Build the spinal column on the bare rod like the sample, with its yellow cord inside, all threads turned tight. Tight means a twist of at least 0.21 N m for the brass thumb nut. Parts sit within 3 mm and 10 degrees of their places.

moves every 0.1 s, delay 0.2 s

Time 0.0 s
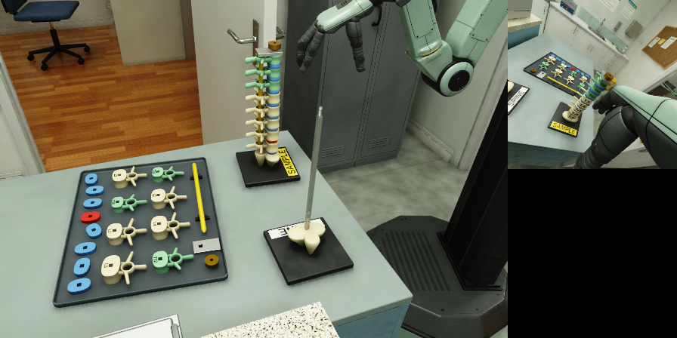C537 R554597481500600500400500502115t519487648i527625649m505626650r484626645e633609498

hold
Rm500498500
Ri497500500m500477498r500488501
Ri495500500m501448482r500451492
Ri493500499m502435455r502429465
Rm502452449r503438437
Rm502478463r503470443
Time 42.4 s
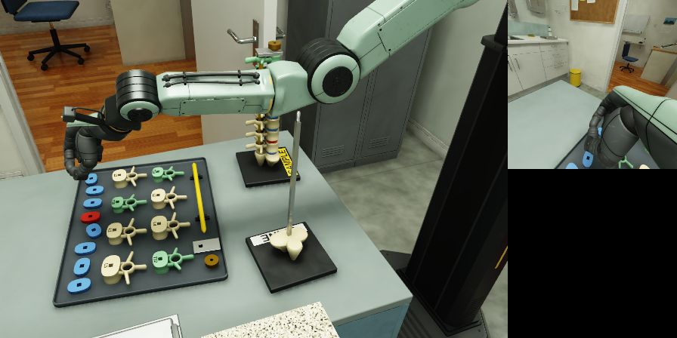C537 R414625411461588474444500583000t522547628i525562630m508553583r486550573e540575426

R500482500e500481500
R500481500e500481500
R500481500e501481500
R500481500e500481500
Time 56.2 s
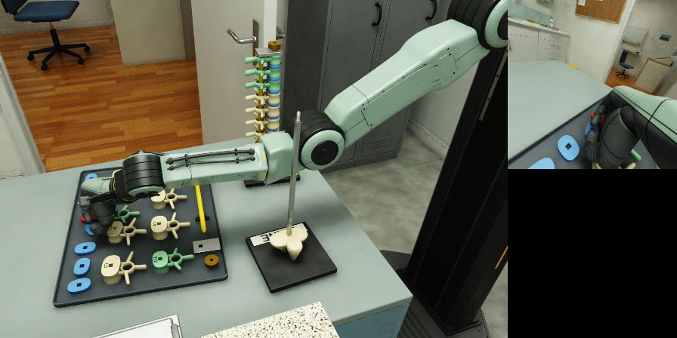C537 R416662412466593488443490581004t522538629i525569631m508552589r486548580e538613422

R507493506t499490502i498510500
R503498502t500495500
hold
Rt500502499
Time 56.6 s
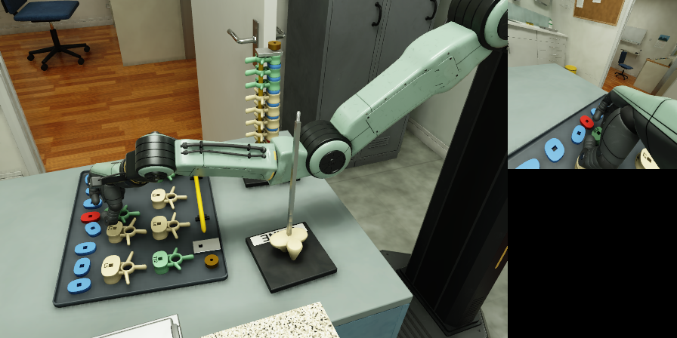C537 R421656416466593488443490581022t522526629i523583630m508552589r486548580e542620425

hold
Rt500501502i499503503
Rt501493512i498512514
Rt502477519i497527518
Rt500467517i498533513
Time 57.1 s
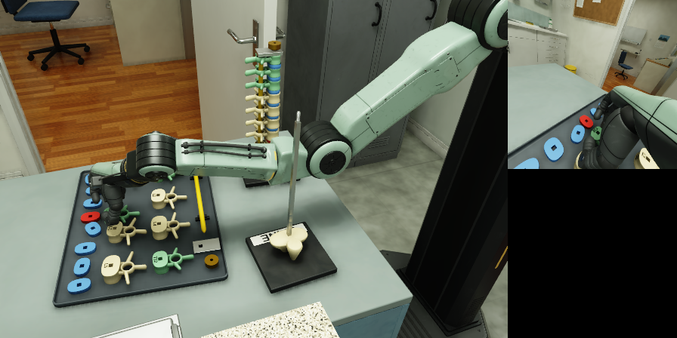C537 R421656416466593488443490581025t522526630i522587633m508552589r486548580e542620425

Rt499470507i500522505
Rt497483500
Rt497492498i501504499
hold
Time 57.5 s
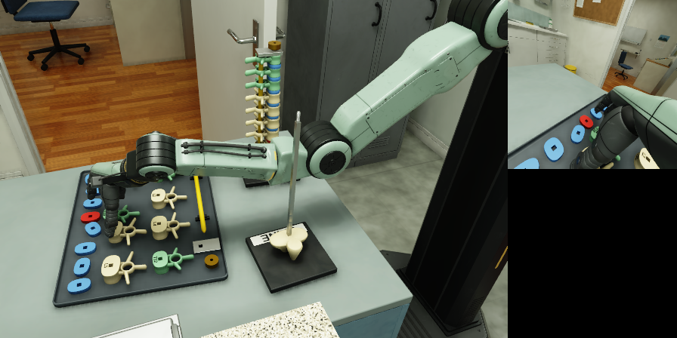C537 R421656416466593488443490581076t522492649i519622649m508552589r486548580e542620425

Ri500503499
hold
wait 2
R502496506500500496500t500501501i500493502
R505493513501501493500t500505501i500489502
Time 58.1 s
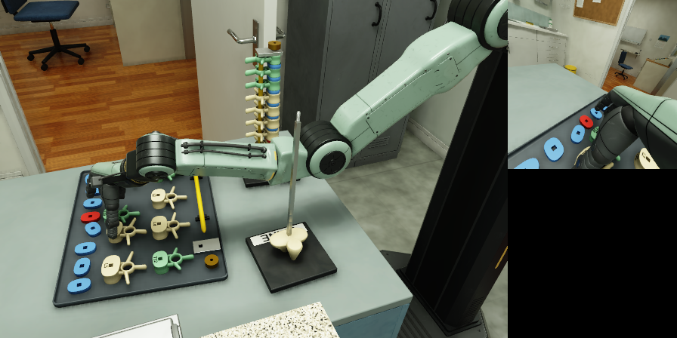C537 R421656416466593488443490581083t520487647i520625648m508552589r486548580e542620425

R507489518501502490500t500508501i500487501
R509489521501502488500t500511501i500488500
R507490518500501490500t500510501i500490500
R505494512500500493500t500507499i500490500
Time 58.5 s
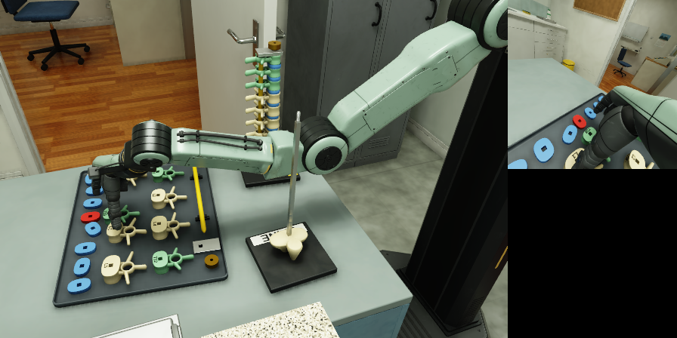C537 R423653421475596490443494582074t520490648i520614650m508552589r486548580e540617426

R502496507t500506499i500489500
Rt500508500i500489500
Rt500510500i500489500
Rt500511500i500495500
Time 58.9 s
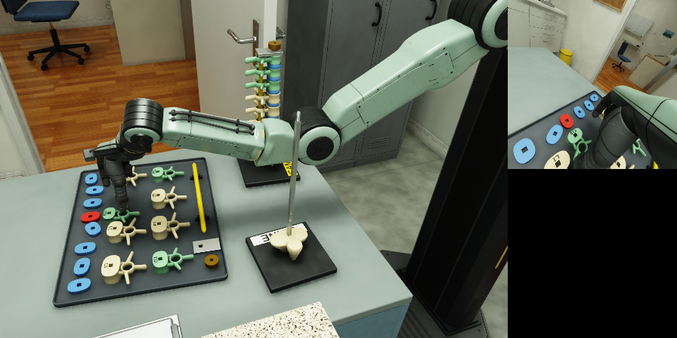C537 R426650427485598490444500583056t520502649i520601650m508552589r486548580e537614428

Rt500510500i500495500
Rt500510500
Rt500504500i499500500
Rt500502500i500495500m500500499r500500499
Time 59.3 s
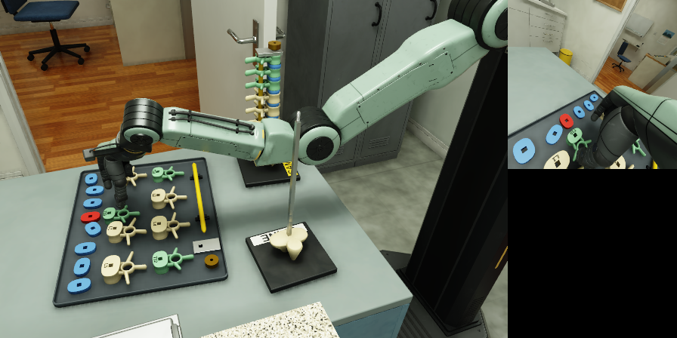C537 R426650427485598490444500583039t520514649i520592650m508552589r486548580e537614428

Ri500499500m500500501
R498503498t500503500
R495506496t500505500m500500501
R493508495t500504499i500497499m500500499
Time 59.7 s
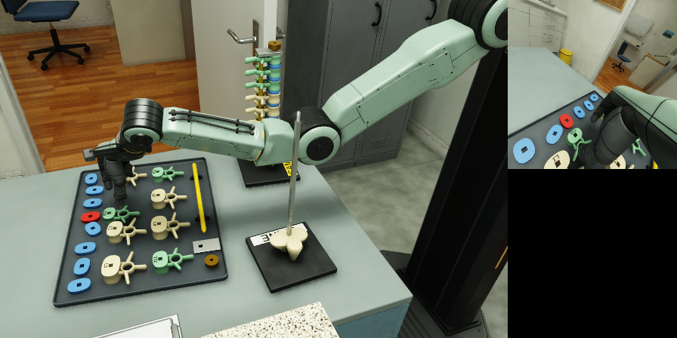C537 R426650427485598490444500583032t520518649i520588650m508552589r486549580e537614428

R492508495t500501500i499500500m499500500
R493509496500501500500t500501500
R495510497
R497511498500500500500
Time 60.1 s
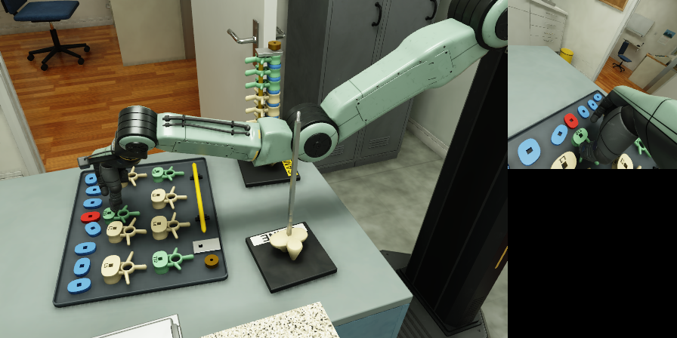C537 R422654424486598490444500583028t520522649i520588650m508552589r486548579e534609427

R499511499
R500512500
R500512500
R500512500
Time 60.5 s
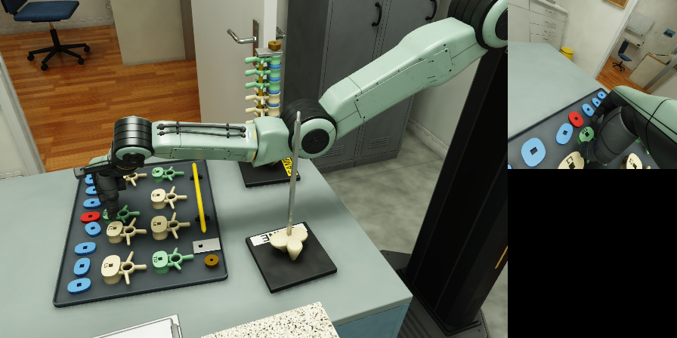C537 R421658424486599490444500583028t520523649i519589650m507552590r486548579e534608427

R500510500
R500507500
hold
hold
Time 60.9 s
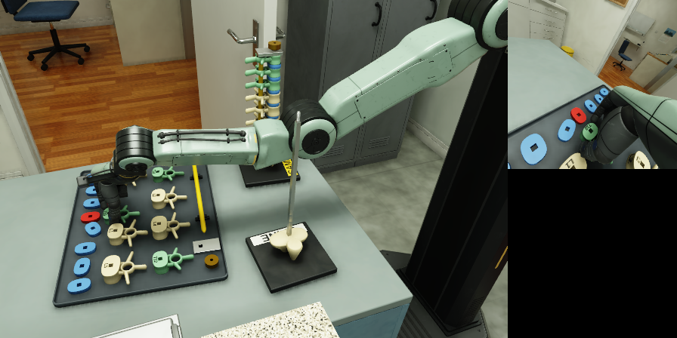C537 R421664424486599490444500583028t520523649i519589650m507552590r486548579e534609427

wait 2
Rt499503500i500497500
Rt500505500i501495500
Rt500505500i501494500
Rt500505500i500494500m501500500
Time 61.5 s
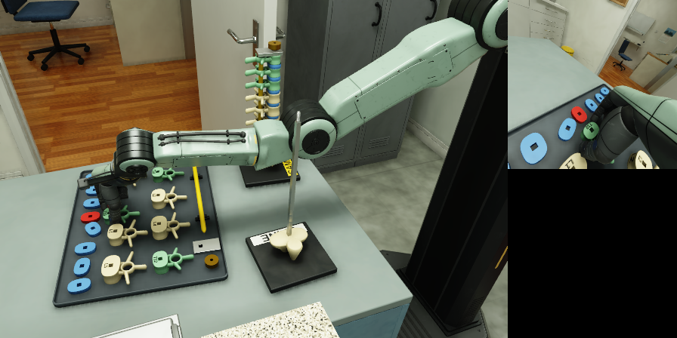C537 R421664424486599490444500583026t519524649i519588650m507552590r486548579e534609427

Rt500504500i500495500
Rt500504500i500494500
Rt500504499i500495499
Rt500510497i501490497m500500497r500500497
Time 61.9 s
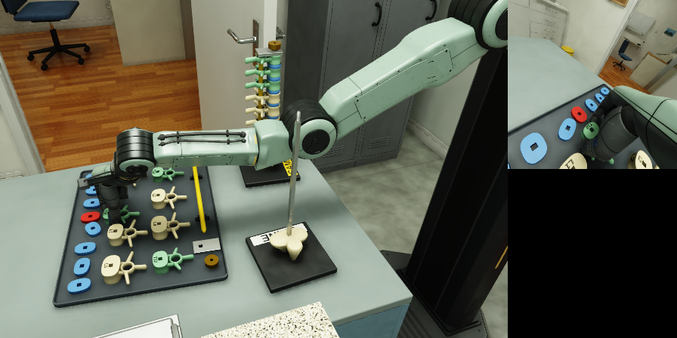C537 R421664424486599490444500583019t520529649i520583650m508552590r486548579e534609427

Rt501516496i502485496m500499496r500500496
hold
R500498500i502485496m500500496r500500497
R500491500m500500496r500500497
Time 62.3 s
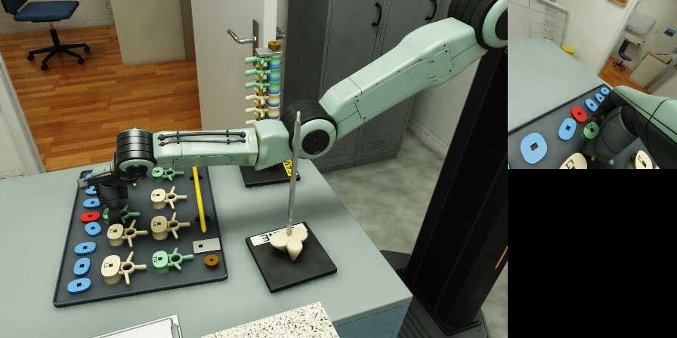C537 R421664424486599490444500583017t520530648i520581650m508552587r486549576e534609427

R500485500m500500496r500500497
R500483500m500500496r500501497
R500485500m500500496r500501497
R500491500
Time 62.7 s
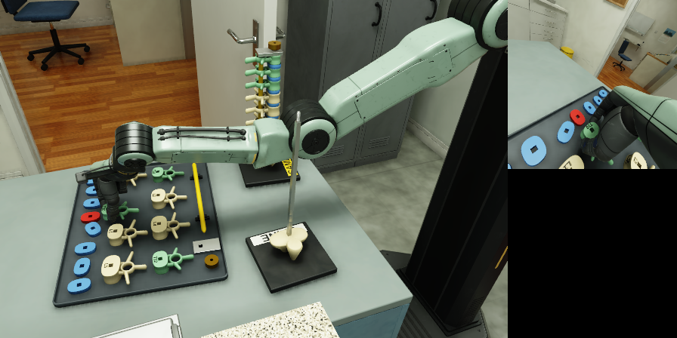C537 R421660424486598490444500583017t520530648i520581650m509551582r486549573e534608427

Rm500501497r500501497
hold
hold
Rm500502498r500502498
R500497500e500497500
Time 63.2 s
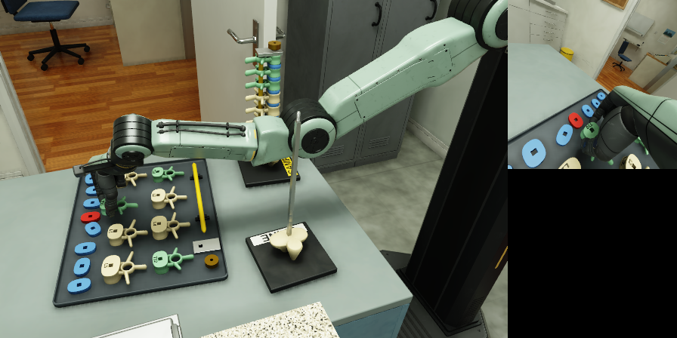C537 R421656424486599490444500583018t520530648i520581650m509553577r486550569e533608427

R500492500e500493500
R501487500e500488500
R501484500e501484500
R500481500e500481500
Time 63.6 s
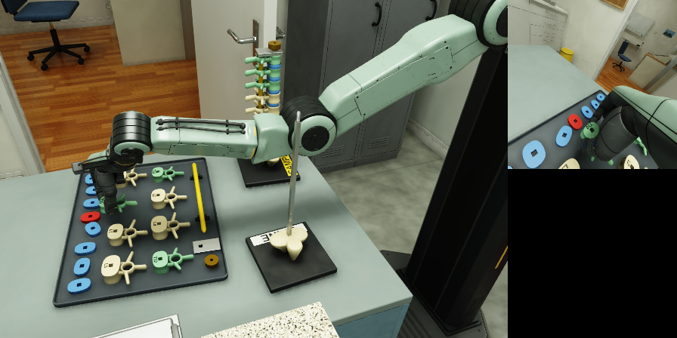C537 R421653424486598490444500583018t520530648i520581650m509554575r486552567e533605427

R500477500e500480500
R500476500e500480500
R500479500e500480500
R500481500e500481500
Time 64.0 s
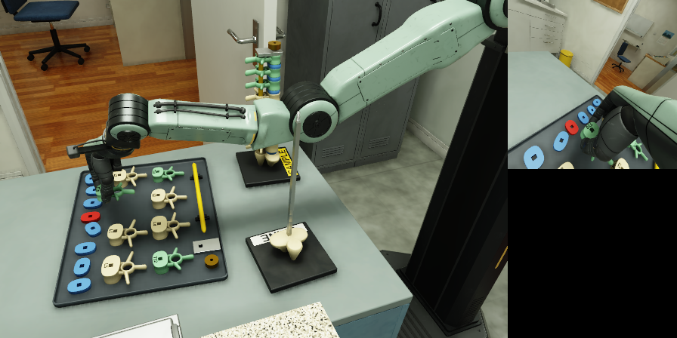C537 R421644424486598490444500583018t520530648i520581650m509554575r486552567e533598426

R500481500e500481500
R500482500e500481500
R500481500e500481500
R501481501e500482500
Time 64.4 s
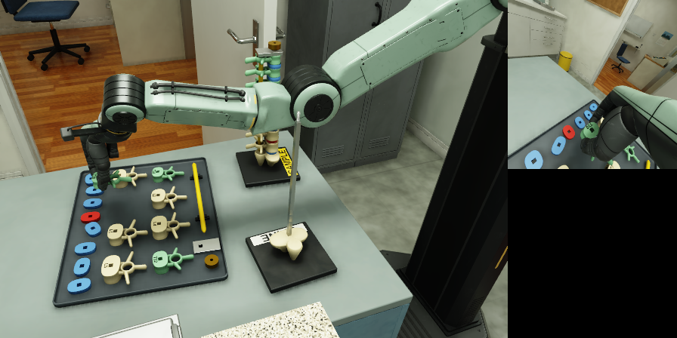C537 R421636424486598490444500583018t520530648i520581650m509554575r486552567e533590426

R501481500e501481500
R500480500e500480500
R500480500e500480500
R500480500e500480500
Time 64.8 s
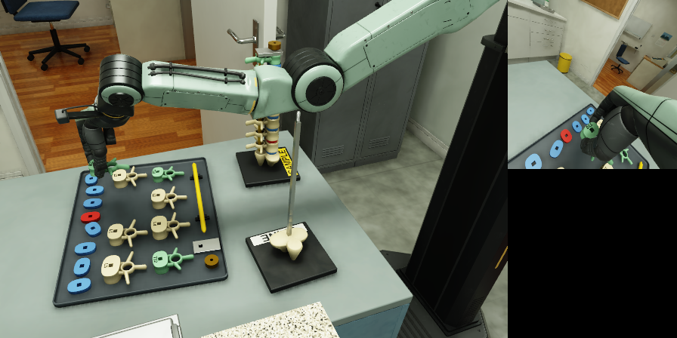C537 R421627424486598490444500583018t520530648i520581650m509554575r486552567e533581427

R500480500e500480500
R500480500e500480500
R500481500e500480500
R500481500e500480500
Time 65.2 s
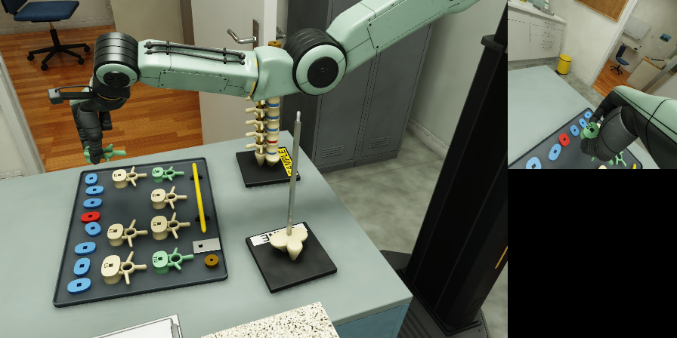C537 R421618424486598490444500583018t520530648i520581650m509554575r486552567e533572426

R500480500e500480500
R500480500e500480500
R500481500e500481500
R501481500e500482500
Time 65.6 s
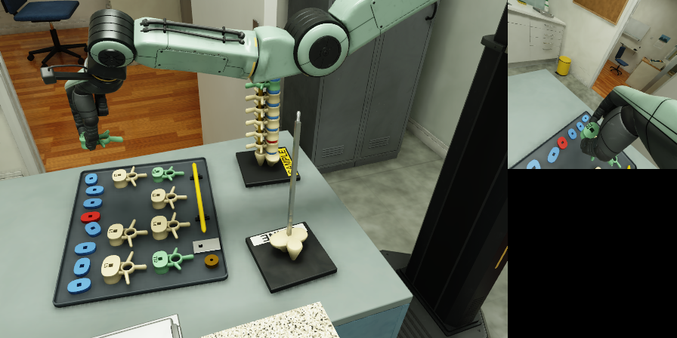C537 R421608424486598490444500583018t520530648i520581650m509554575r486552567e533561426

R501481500e500481500
R500480500e500480500
R500480500e500480500
R500481500e500480500
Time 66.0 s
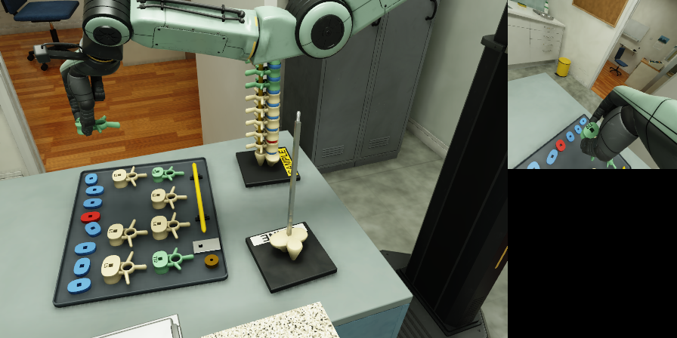C537 R421601424486599490444500583018t520530648i520581650m509554575r486552567e533555426

R500484500e500481500
R500488500e500483500
R500492500e500489500
Re500496500
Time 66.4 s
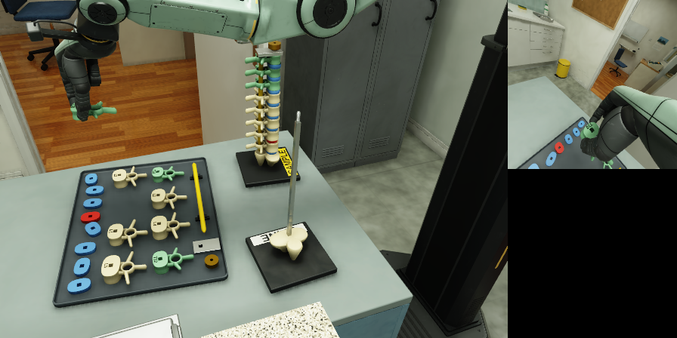C537 R421593424486598490444500583018t520530648i520581650m509554575r486552567e533546426

hold
hold
hold
R508504501500504500500
R516511503500509500500
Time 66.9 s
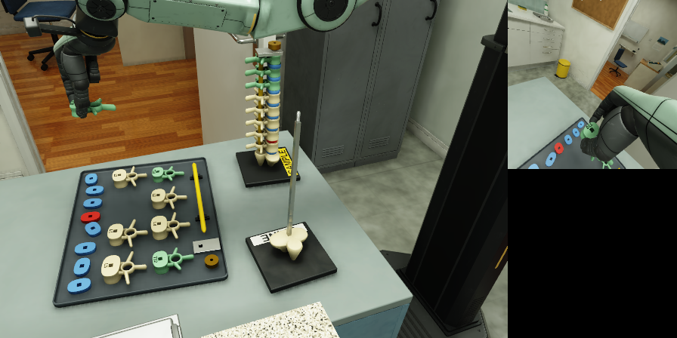C537 R421592424486599490444500583018t520530648i520581650m509554575r486552567e533543427

R526520504500513500500
R533525505500516500500
R538530507501518499500
R540531509501519499500
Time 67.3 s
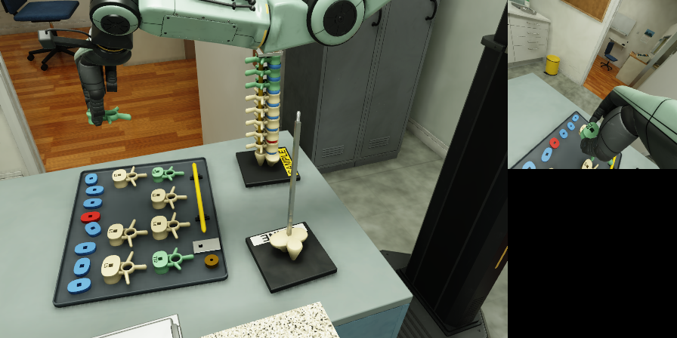C537 R432600426484598493461500592018t520530648i520581650m509554575r486552567e540552426

R541533511500519499500
R540534511500518499500
R538533511500518499500
R537532511500519499500
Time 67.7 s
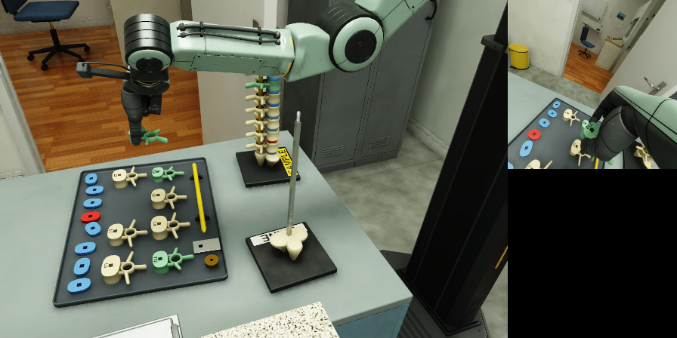C537 R448612430483598497485500599018t520530648i520581650m509554575r486552567e547561426

R535531510500519499500
R533531510500518499500
R532530509500518499500
R532528508500519499500
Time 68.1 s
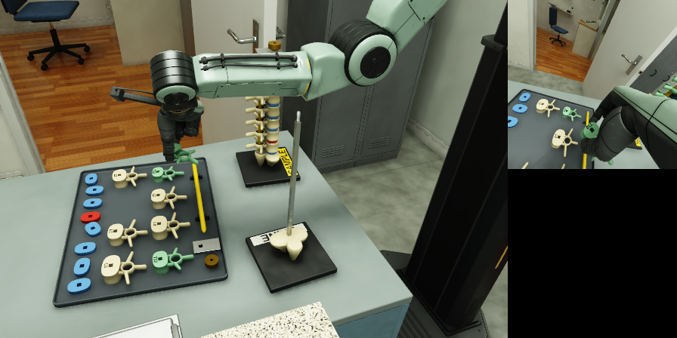C537 R464627435483599502514501599018t520530648i520581650m509554575r486552567e555568428

R532527506501519500500
R532527504500518500500
R532526501500518499500
R532525499500518499500
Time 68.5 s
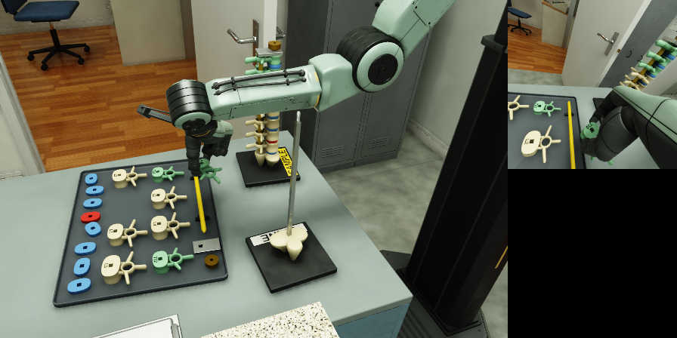C537 R480641438484598507544500590018t520530648i520581650m509554575r486552567e561573429

R533524497500518500500
R533523495500517500500
R527517493500513499500
R520511494499508499500
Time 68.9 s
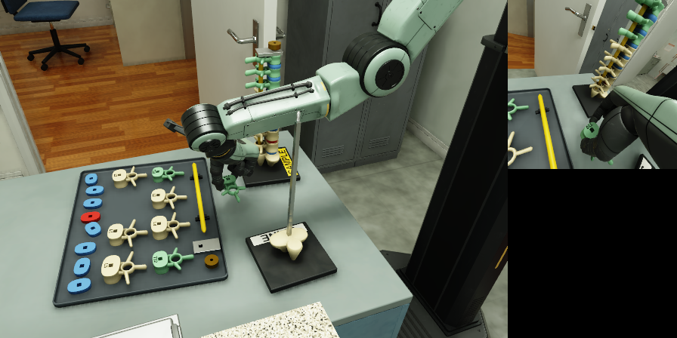C537 R493651437486598512565500576018t520530648i520581650m509554575r486552567e563575430

R510505497499504499500
hold
Rt500515496
hold
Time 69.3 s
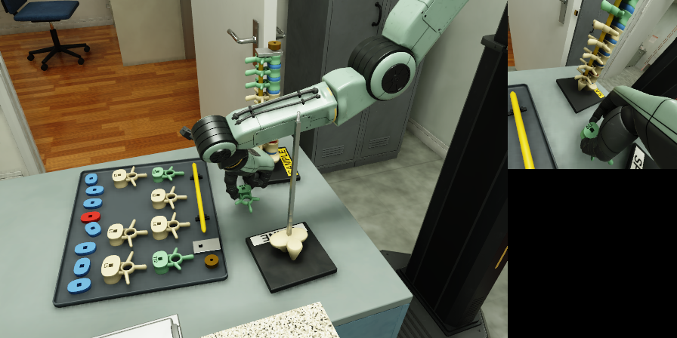C537 R500655436488598513573500568018t520530648i520581650m509554575r486552567e566576430

R500501499
R500509499
R500517500
R500518500
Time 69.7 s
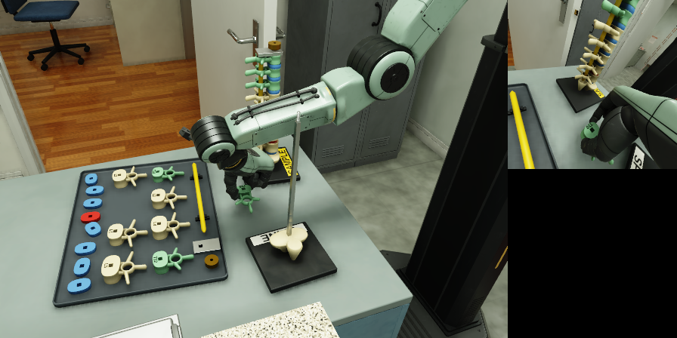C537 R500656435489599513573500568018t519530648i520581650m509554575r486552567e566576430

R500514500
R500510499
R500507500
hold
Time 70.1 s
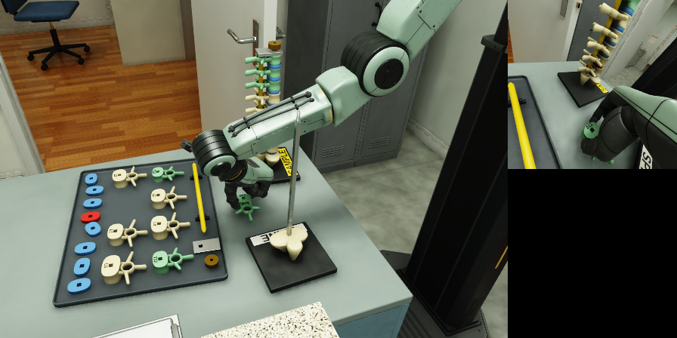C537 R500663435489599513573500568018t519530648i520581650m509554575r486552567e562574428

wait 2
R500500500
Rt501511498i502489498
Rt500504499i500496499
Rt500499500i500501500
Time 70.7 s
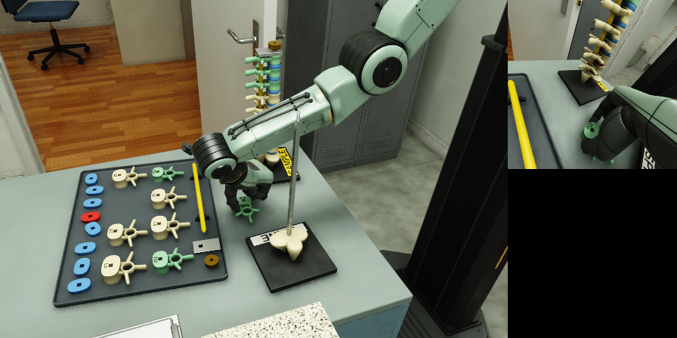C537 R500665435489599512573500568018t519530648i520581650m509554575r486552567e561573428

hold
Rt500499500
Rt500499500i500501500
Rt500497500i500503500
Rt500494500i499506500m500499504r500498504
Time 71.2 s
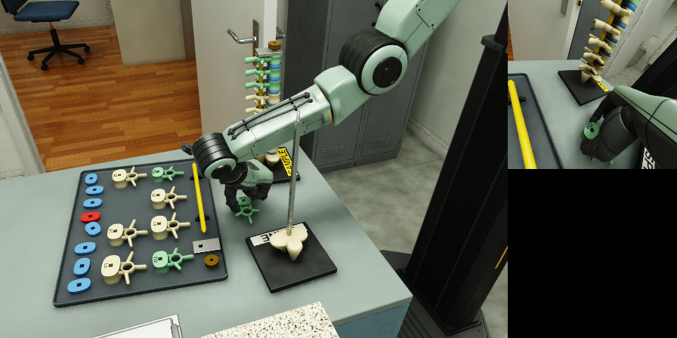C537 R500665435489599512573500568021t519528648i520583650m509554575r486552567e561573428

Rt500496500m500498508r500497507
Ri500503500m500498509r500497508
R500498500m499499509r500498508
R500490500m499500506
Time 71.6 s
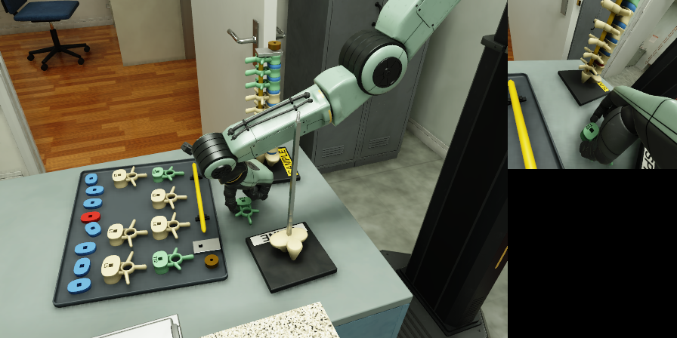C537 R500665435489599512573500568028t519524648i519588650m509553579r486550570e561573428

R500482500r500500504
R501480500m500501502
R500483500
R500491500m500500501
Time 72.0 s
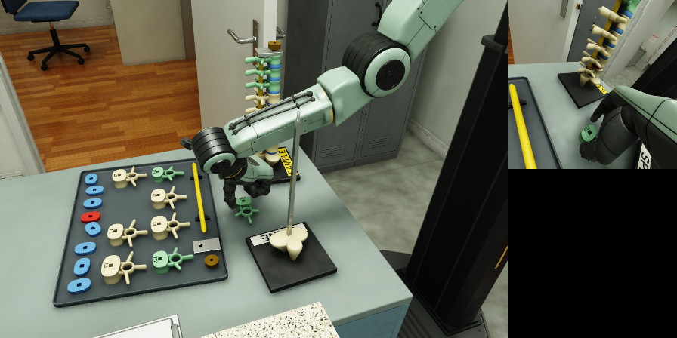C537 R500660435489599512573500569028t519523648i520589650m508552588r486548578e564575429

hold
hold
hold
Rt500496501i499505501
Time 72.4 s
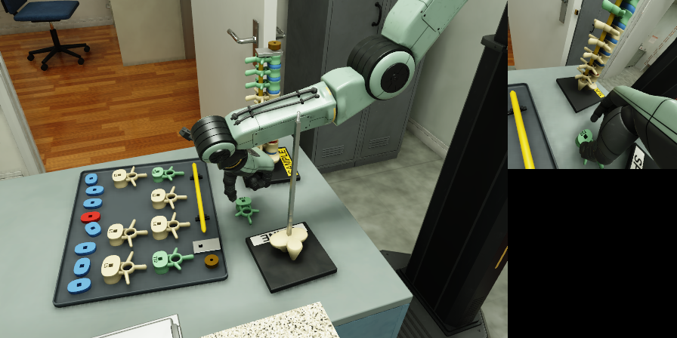C537 R500656435489599512573500569028t519523648i520589650m508552589r486549579e566576430

Rt500485502i499517501
Rt501475502i500525501
Rt501471499i501529498
Rt501478497i501520497
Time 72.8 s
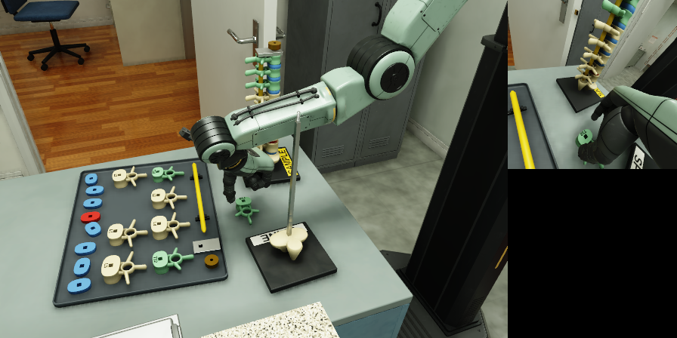C537 R500656435489599512573500568042t519515650i519600651m508552589r486549579e565576430

Rt500488497
hold
hold
R493495500501495500500t500505501i500499501
